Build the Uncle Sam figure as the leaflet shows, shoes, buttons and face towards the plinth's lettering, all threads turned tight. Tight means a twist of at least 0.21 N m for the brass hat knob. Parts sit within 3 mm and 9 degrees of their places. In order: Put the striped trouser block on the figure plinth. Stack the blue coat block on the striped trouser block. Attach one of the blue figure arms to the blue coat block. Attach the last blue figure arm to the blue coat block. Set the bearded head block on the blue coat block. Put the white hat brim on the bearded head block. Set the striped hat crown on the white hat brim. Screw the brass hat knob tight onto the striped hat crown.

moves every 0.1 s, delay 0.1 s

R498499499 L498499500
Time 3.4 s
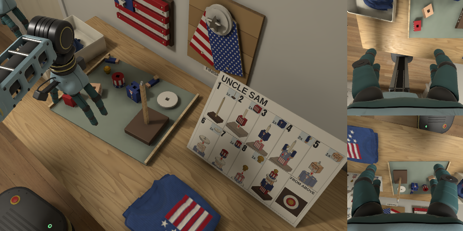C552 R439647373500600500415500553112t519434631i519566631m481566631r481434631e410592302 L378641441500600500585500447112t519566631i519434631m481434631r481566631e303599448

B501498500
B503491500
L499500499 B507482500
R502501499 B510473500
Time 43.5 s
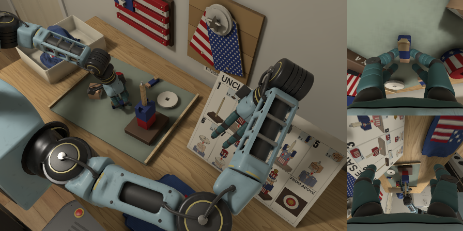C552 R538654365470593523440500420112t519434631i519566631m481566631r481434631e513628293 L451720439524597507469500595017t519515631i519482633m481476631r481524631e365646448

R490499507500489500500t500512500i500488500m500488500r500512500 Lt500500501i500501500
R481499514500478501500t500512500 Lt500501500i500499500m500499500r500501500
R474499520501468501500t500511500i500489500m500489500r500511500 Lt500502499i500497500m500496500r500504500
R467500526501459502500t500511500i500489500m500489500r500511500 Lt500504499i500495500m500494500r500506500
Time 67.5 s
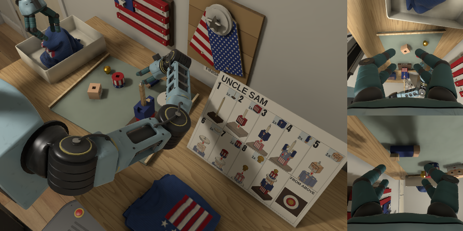C552 R475712467451571550429500430076t519454631i519546631m481546631r481454631e496659364 L387668474531593478558500582038t519527631i519473631m481472631r481528631e311629439

R500515498
R500508498
hold
hold
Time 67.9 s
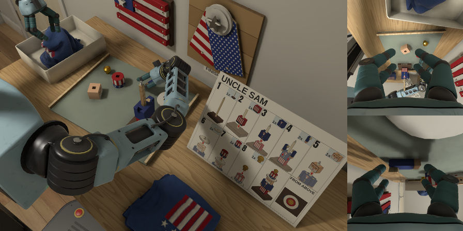C552 R475718467451571550429500430076t519454631i519546631m481546631r481454631e493661365 L387668474531593478558500582038t519527631i519473631m481472631r481528631e311629439

hold
hold
Rt500512500i500488500m500501500r500499500
hold
hold
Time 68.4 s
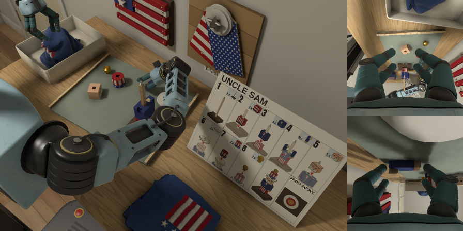C552 R475719467451571550429500430066t519459631i519541632m481546631r481453631e493662365 L387668474531593478558500582038t519527631i519473631m481472631r481528631e311629439

Rm500501500
Rt500504499i500494499
Rt500506499i500492498
Rt500508499i500490498
Rt500509499i500489498
Rt500510499i500487498
Rt500510499i500484498
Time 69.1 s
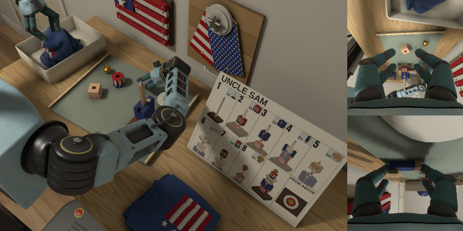C552 R475719467451571550429500430056t519465631i519537631m481547631r481453631e493662365 L387668474531593478558500582038t519527631i519473631m481472631r481528631e311629439

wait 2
R500495498
R499490497
R496479495
R492469491
R486458485501501500500
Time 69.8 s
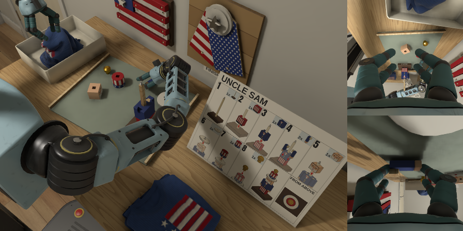C552 R475716467451571551428500430055t519466631i519537631m481547631r481453631e495661364 L387669475531593478558500582038t519527631i519473631m481472631r481528631e311629439

R480450479500502500500
R474444473500503501500e527484474
R471441470500503501500
R469439469500503501500
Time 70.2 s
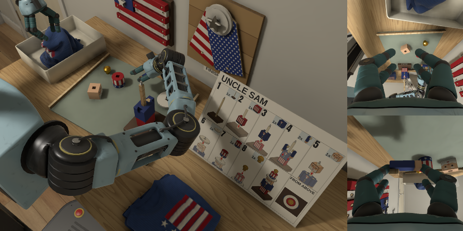C552 R470702462452571552427501432055t519466631i519537631m481547631r481453631e503656357 L387668474531593478558500582038t519527631i519473631m481472631r481528631e311629439

R469439469500503501500
R469438469500503501500
R469439469500503501500
R469439468
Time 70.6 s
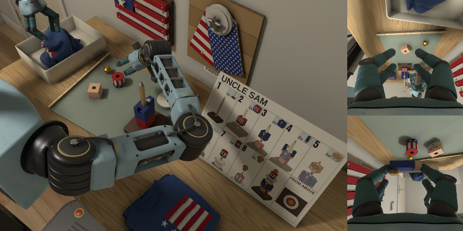C552 R461684453454571554424501435055t519466631i519537631m481547631r481453631e509650350 L387668474531593478558500582038t519527631i519473631m481472631r481528631e311628439

R469442468500502500500
R470453469500502500500
R471468471500502500500
R473495473
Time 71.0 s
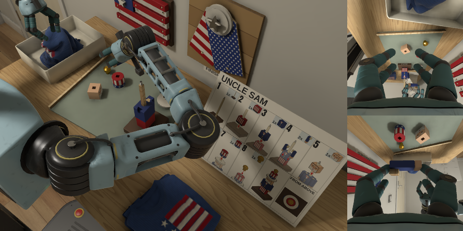C552 R451666443456571555422501437055t519466631i519537631m481547631r481453631e512643347 L387668474531593478558500582038t519527631i519473631m481472631r481528631e311628440

R475519474
R476542475
R477555476500500501500
R477562476
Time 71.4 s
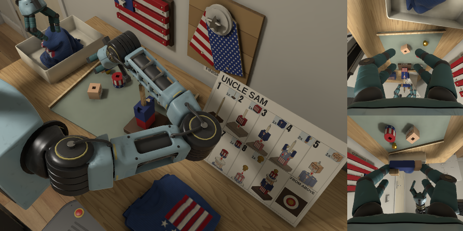C552 R443668436457571556421501438055t519466631i519537631m481547631r481453631e513644345 L387668474531593478558500582038t519527631i519473631m481472631r481528631e311628440

R478564476e495528490
R477565476e494529490
R478565476e492530490
R478564477e489532491
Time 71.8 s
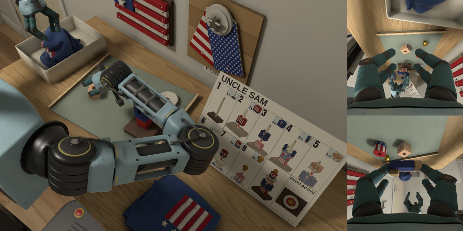C552 R436688429457570556421500439055t519466631i519537631m481547631r481453631e512653342 L387668474531593478558500582038t519527631i519473631m481472631r481528631e311629440

R480562478e488531491
R483555482
R488547486
R493536490
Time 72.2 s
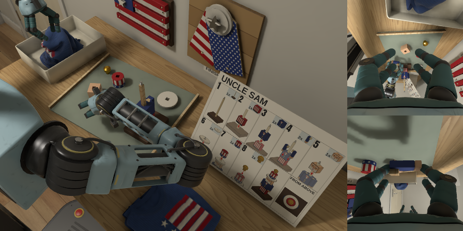C552 R429708423456570556421500438055t519466631i519537631m481547631r481453631e509662339 L387668474531593478558500582038t519527631i519473631m481472631r481528631e311629440

R496526494
R499516497
R499509498
R500504499
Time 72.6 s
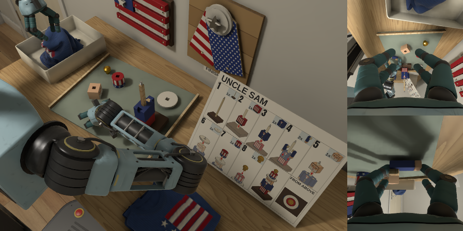C552 R427718421456570556421500438055t519466631i519537631m481547631r481453631e506667337 L387668474531593478558500582038t519527631i519473631m481472631r481528631e311629440

R500502499
hold
hold
hold
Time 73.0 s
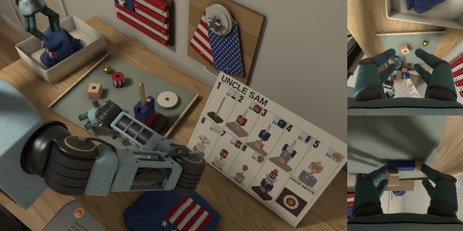C552 R427719421456570556421500438055t519466631i519537631m481547631r481453631e506668337 L387668474531593478558500582038t519527631i519473631m481472631r481528631e311629440

Rt500501500i500498500
Rt500501500i500499500
Rt500499500i500501500m500501500r500499500
Rt500497500i500503500m500504500r500496500 L501500498
Rt500495500i500504500m500506500r500494500 L504502493502497502500
R501499498t500489500i500509500m500503500r500496500 L510506487504493506500
R502496496t500491500i500507500m500498500r500501500 L519512476507485512500
